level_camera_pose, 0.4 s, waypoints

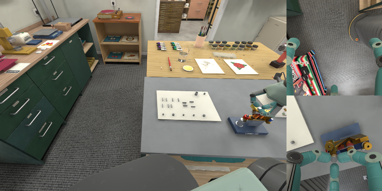R 507 417 333, 1 99 14, 63 11 -77, 15, tips 0 -16 133, 13 8 133, -13 8 133. L -519 168 79, 0 100 0, 95 0 31, 142, tips 0 82 147, 71 -41 147, -71 -41 147. Base. Head -18 45. Camera 566, 0 71 71, 100 0 0
R627604333501599514563511423015t500500500i500500500m500500500 L370542270500600500595500531142t500500500i500500500m500500500 B500500500 E500500

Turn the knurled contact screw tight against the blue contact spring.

R627604333501599514563510423000t500503499i497498499m506496500 E501500
